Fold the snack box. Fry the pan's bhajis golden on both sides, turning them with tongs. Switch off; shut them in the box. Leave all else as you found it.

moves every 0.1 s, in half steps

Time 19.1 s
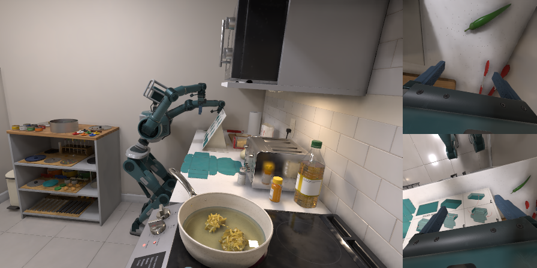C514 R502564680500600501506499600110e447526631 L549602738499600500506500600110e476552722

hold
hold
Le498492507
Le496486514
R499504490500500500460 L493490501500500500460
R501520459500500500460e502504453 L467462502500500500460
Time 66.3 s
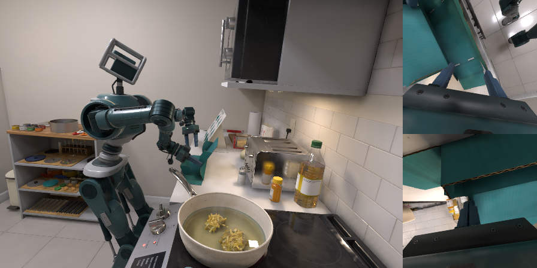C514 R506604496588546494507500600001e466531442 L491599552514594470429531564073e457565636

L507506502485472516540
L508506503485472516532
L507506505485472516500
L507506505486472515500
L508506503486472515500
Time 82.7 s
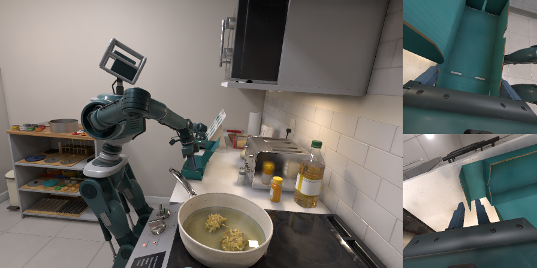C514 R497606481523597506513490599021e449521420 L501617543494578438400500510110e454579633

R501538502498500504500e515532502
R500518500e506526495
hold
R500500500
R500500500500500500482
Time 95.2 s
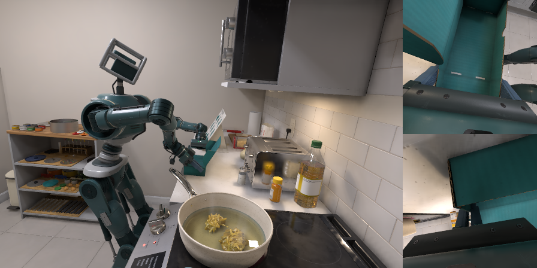C514 R508612495577563493509500600006e465530440 L501617543495579438400500509110e454579633

hold
hold
R503506500500502497500
R503510500499500493500
R504514502499500493500
R506518500499500493500
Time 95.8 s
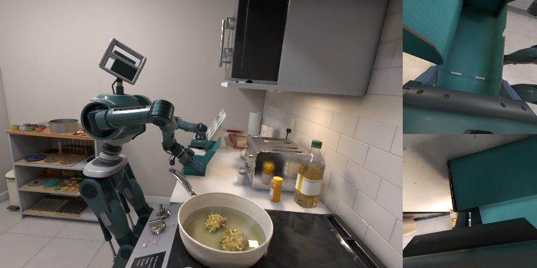C514 R508612495580560493509500600006e465531441 L501617543495579438400500509110e454579633

R506524500499500493500
R506526500498500494500
R504524499493502498500
R504524499486502499500
R504522499482502500500
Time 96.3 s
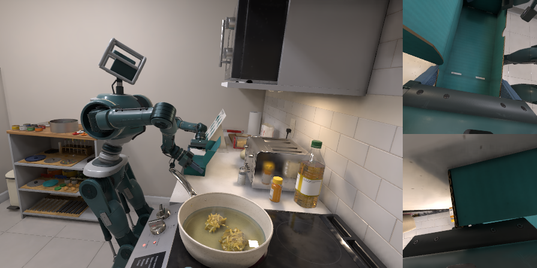C514 R509613495583555491508504600007e467534444 L501617543495579439400500509110e454579633

R504520499480502502500
hold
R504520499491504502507
hold
R504518499496504501507
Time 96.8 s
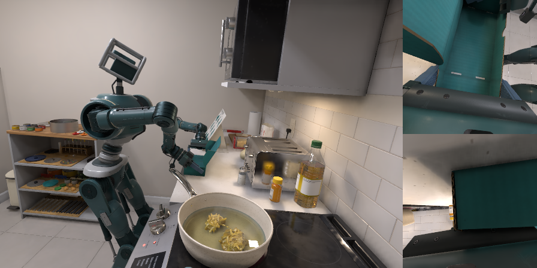C514 R509614494583554486508513599010e468533447 L501617543495579439400500509110e454579633

hold
R504516499496502498507
hold
hold
R506516500
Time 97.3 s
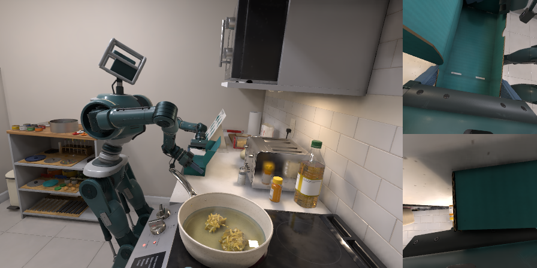C514 R509614494583555486508513599010e468533447 L501617543495579439400500509110e454579633

R507518499496504498500
R508520501494504500500
R510520499493502498500
R510520499495502497507
hold
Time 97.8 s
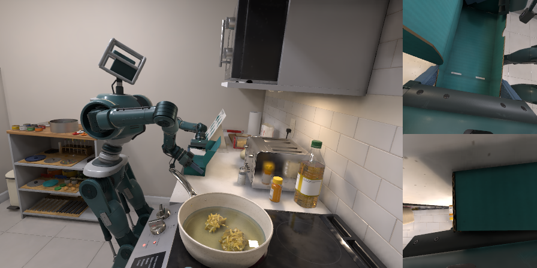C514 R509614494582555485508515599011e468533448 L501617543495579439400500509110e454579633

R510516499496502495507
hold
hold
R508514501506502495492
R506510500514502495500 L502502499500502500510
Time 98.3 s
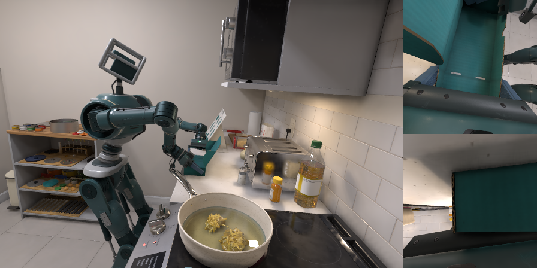C514 R509614494582556486508513599010e468533447 L501617543495579439400500509110e454579633

R504508502520502496500
R503506500519500497497 L501498502
R503506500510500496500 L503482516503502500500
R503506500503502497500 L504462531506502500500
R502506496499502498497 L506450543506500500500
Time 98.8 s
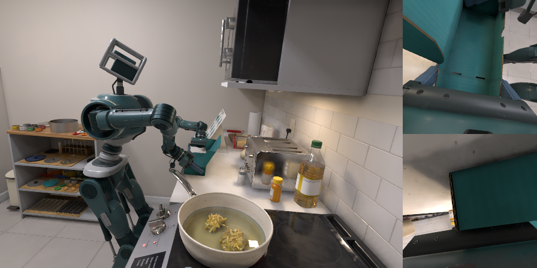C514 R509614496582557494508498600007e467535442 L501613545494580440400500509110e454577634

L507448550507500499500
L509450556510498499500
R506508468 L509452559511500498492
R506510449489510499496 L502466554514512495500
R506512431 L496484544518524490500
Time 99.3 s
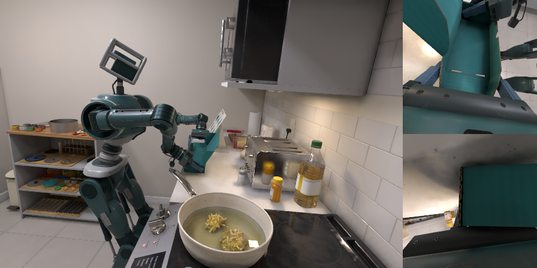C514 R508614497583556497506496600009e466535441 L501603552493582443401501515106e454571637

R503510452 L490490522516530488492
R501508483494504500497 L483502499514534488492
L483504496512534489492
L483502496511534488492
L483500496511534488492
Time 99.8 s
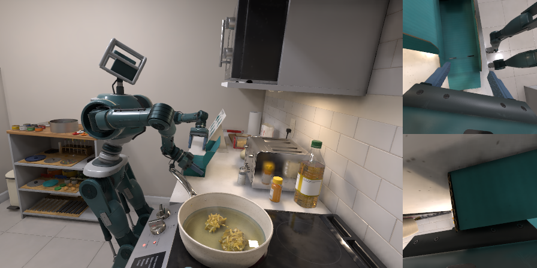C514 R509614492583556493509499600006e465534439 L497602555487589456410509543086e457569635

L483502496511534488492
L485502498509534489492
L483502499509534489492
L482502497511534491492
L483502496511534488492
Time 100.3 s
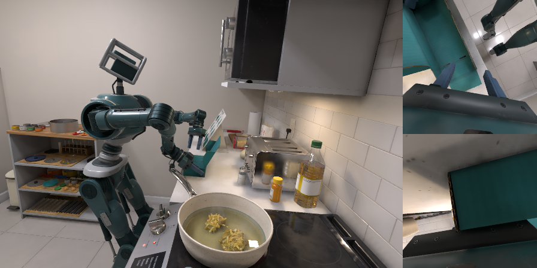C514 R509614492583556493509499600006e465534439 L493602554485594468429512570066e460568632

L483502496511534488492
L483502496509534489492
L483502496509536489492
L485502498511536488492
L485502498511534488492
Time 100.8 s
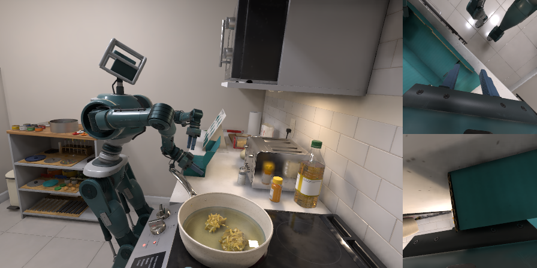C514 R509614492583556493509499600006e465534439 L488602554488597481457512589046e463567629

L483502496511534491492
L483502496509534489492
L483502496509534489492
L482502497511534488492
L482500497511534488492
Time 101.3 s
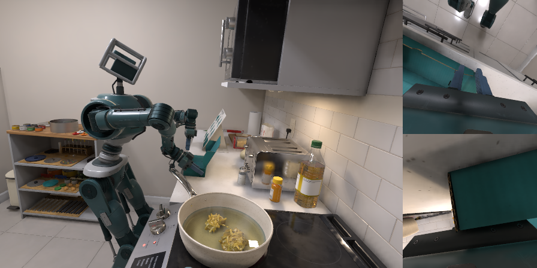C514 R509614492583556493509499600006e465534439 L483603553494600493487506599026e465565626

L483500496509534489492e510478494
L486508496508532491492e509474498
L492542499506520495492e500496503
L501572504503508497494
L523558511500500500496
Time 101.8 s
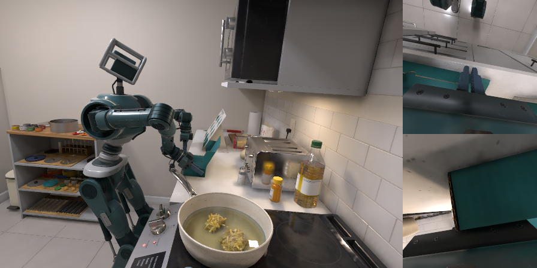C514 R509614492583556493509499600006e465534439 L480611553500600500510500600006e466564626

L546524513500500500497
L558502502497500500500
L559498488494500500500
L551500474487500501500
L541500459482500500500
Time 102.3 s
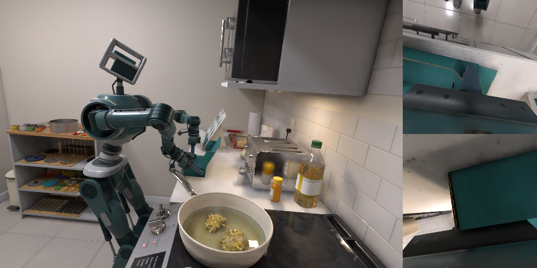C514 R509614492582556492510499600006e465534439 L493613552499600495509505599000e467565624

L522500446477500501500
L505500442476500503500
L485500444476500503500
L473500451477500501500
L478500472484500500500
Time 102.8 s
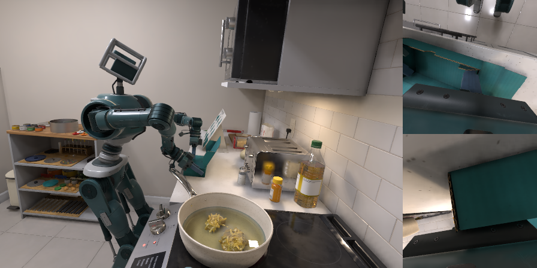C514 R509614492582556492510499600006e465534439 L493613538498597475509525596000e467569621

L493500492
L515492514
L528478529
L526454539
L520442541
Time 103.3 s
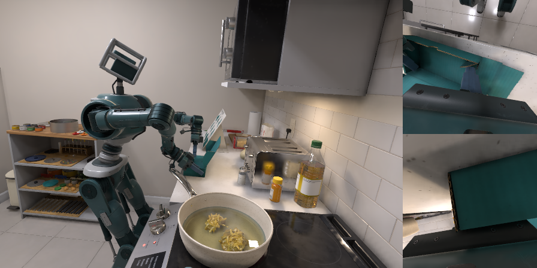C514 R509614492582556492510499600006e465534439 L496609542498596472509528596000e466567624

L543454540496498495500
L571480536492496491500
L587496530491496489500
L591502524491494489500
L587510506489494488500
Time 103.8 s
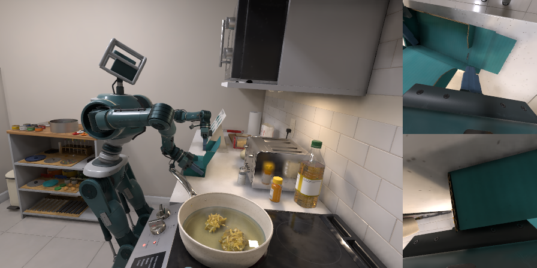C514 R509614492582556492510499600006e465534439 L513602551505594466508533594000e465564627

L580522488490494485500
L545548490490496485500
L503566503491496487500
L469550514496496490500
L452520512503498495500
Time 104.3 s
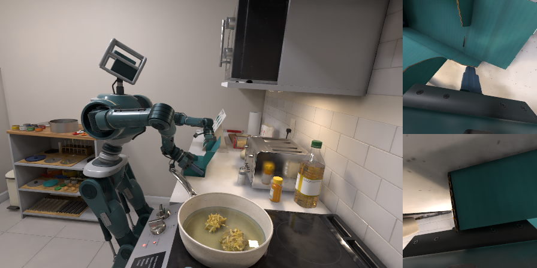C514 R509614492582556492510499600006e465534439 L521613551517590459509540591000e462570629

L446502502509500498500
L447502491511500501500
L452502476511500501500
L461502462508500501500
L476502452506500500500
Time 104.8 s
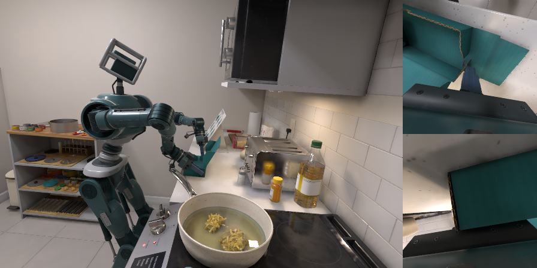C514 R509614492583556493509499600006e465534439 L508613547518593467509532594000e461570630

L491500447
L508500445
L520500450
L518500469
L506498492
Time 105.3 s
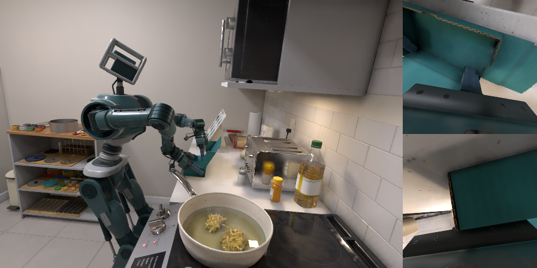C514 R509614492583556493509499600006e465534439 L509613535518593468509531595000e467571620

L492490518
L481478536
L484456543
L494442545501500502500
L506458564512502508500
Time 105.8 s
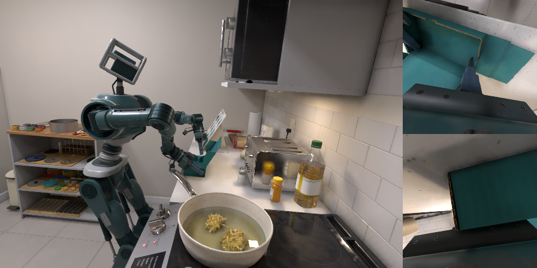C514 R509614492583556493509499600006e465534439 L506605544518593468509531595000e464567627

L511488586525502513500
L518510596530502516500
L517516589527502516500
L512512556518502511500
L504506520
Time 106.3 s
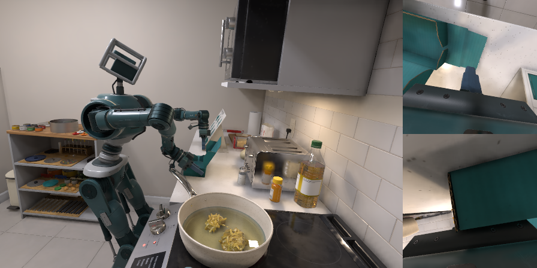C514 R509614492583556493509499600006e465534439 L510605565506599488508512599000e462562631

L501502502
hold
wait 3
L503502497
hold
hold
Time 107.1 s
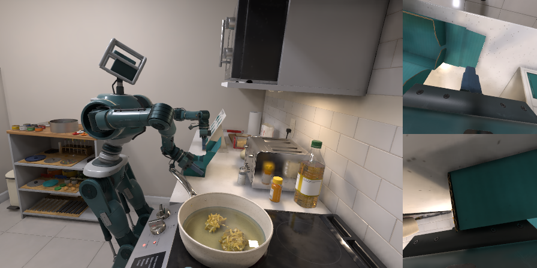C514 R509614492583556493509499600006e465534439 L510606565506599489508511599000e463562631

hold
L509526529514502507500
L519546555523502511500
L517538544516502510500
L506514516507500505500
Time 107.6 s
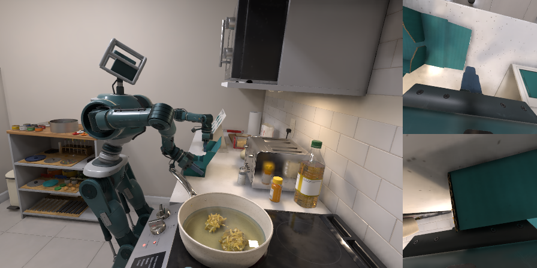C514 R509614492583556493509499600006e465534439 L512612572500600499509501600000e464563629

L501502502
hold
L503504500
L503516500
L504530499500502500500
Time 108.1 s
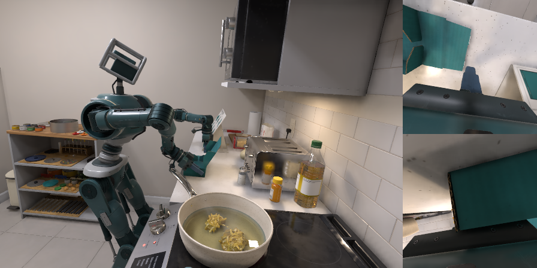C514 R509614492583556493509499600006e465534439 L513614572500600500509500600000e464563629

L506536498
L506534498
L503522492
L501508483497500500500
L498502483484500500500
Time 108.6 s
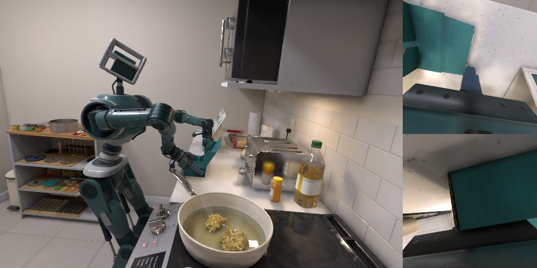C514 R509614491583556492509499600006e465534439 L514619571500600499510501600000e464566628

L499498490470500502500
L499494490461502505500
L499488490461500505500
L498484483460500503500
L499482477460500503500
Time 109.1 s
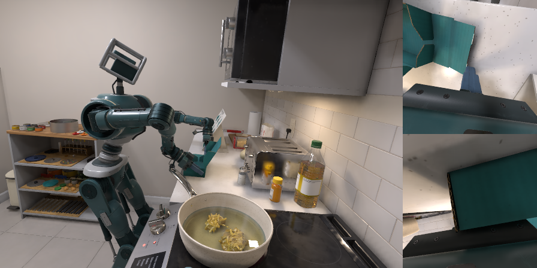C514 R509614491583556492510500600006e465534439 L513617569497594467509533594000e458568634

L498486470466502503500
L497492460471502504500
L495496451480500502500
L496496459490500501500
L497494476
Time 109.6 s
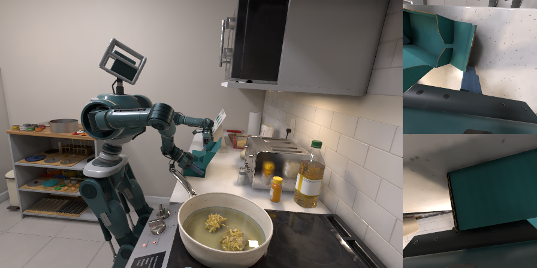C514 R509614491583556492510500600006e465534439 L512614560495587451509550586000e456571635

hold
hold
hold
L495488491
L490476482
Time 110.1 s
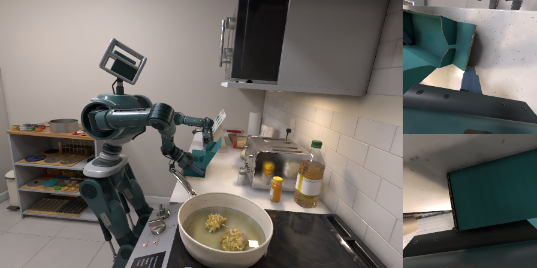C514 R509614491583556492510500600006e465534439 L512612559496587451509549586000e457571634

L489470472
L492472467
L495476464498500501500
L495480464
L496490477
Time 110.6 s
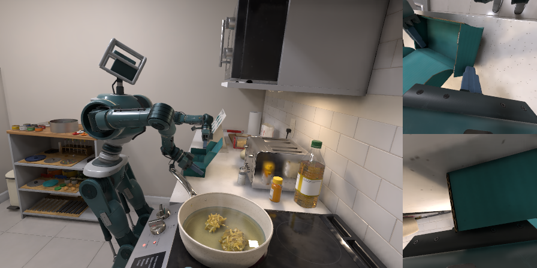C514 R509614491583556493509500600006e465534439 L510606551495587450509550586000e460569631

L498498491
hold
hold
L498496483511500498500
L494492466523498496500
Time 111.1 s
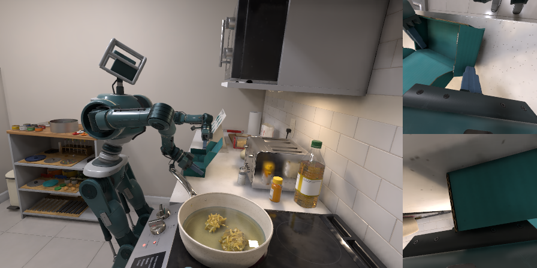C514 R509614491583556493509500600006e465534439 L510605549496589455509546589000e462568630

L493490456530500495500
L495494461533500495509
L498498470531500496500
L497502479530500498519
L499506490524500497500
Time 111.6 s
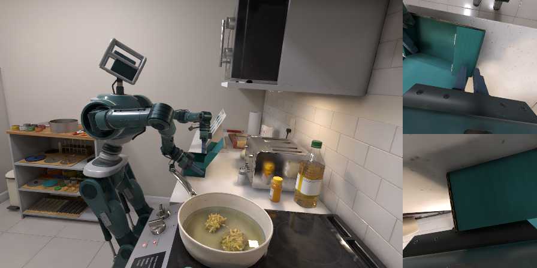C514 R509614491583556493509500600006e465534439 L508604541500598481510519598020e471563617

L502506496517500498520
L502508506
L504506510500500500516
L503510513489500502500
L504512510480500502500
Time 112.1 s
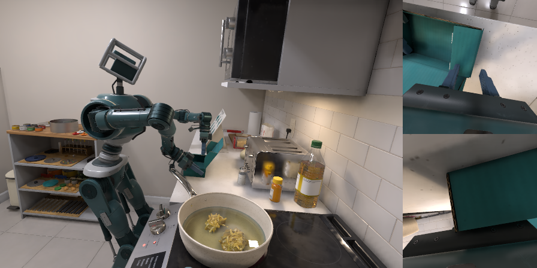C514 R509614491583556493509500600006e465534439 L509606542500598481510519598046e472562616

L501510507484500500500
L503504503
hold
hold
hold
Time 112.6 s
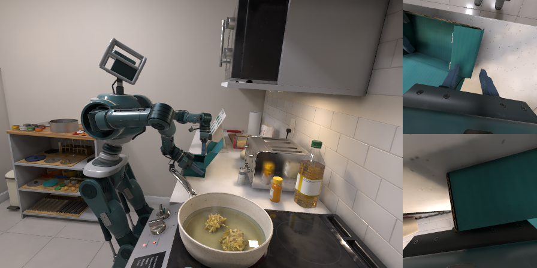C514 R509614491583556493509500600006e465534439 L509606543500597476510524597046e470564619

L497508497484496500497
L496512493469494501500
L504514489463496498493
L515510484468496494491
L515512490491494487500
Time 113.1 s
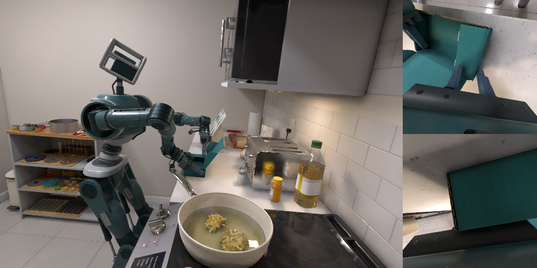C514 R509614491583556493509500600006e465534439 L510608540504588453507546588034e464570625

L510512499514490480495
L505512503524490473500
L504514505526490472494
L504514505526490472500
L504514505526492472495
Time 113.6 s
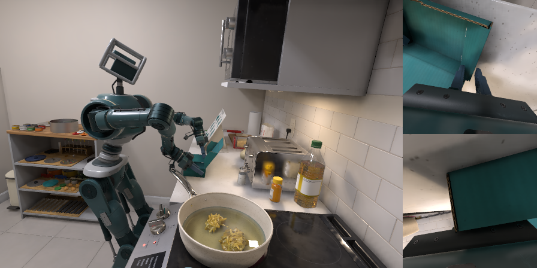C514 R509614491583556493509500600006e465534439 L511611541529592474508524597020e465569624

L503512503521494476500
L501508504514496480500
L501506504511498482500
L501506504511498482493
L504504505514498477500
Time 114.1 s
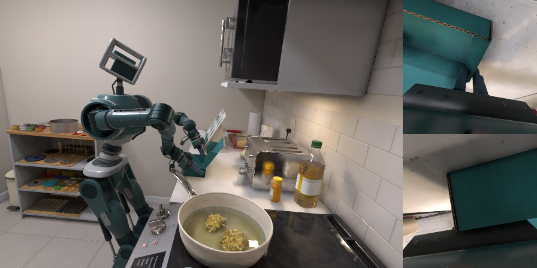C514 R509614491583556493509500600006e465534439 L511613542547587487508511599014e467569622

L505504509516498470494
L506502510512498465500
L506502513511496464493
L506502513507496462500e497506503
L506502510504498465500e497504503
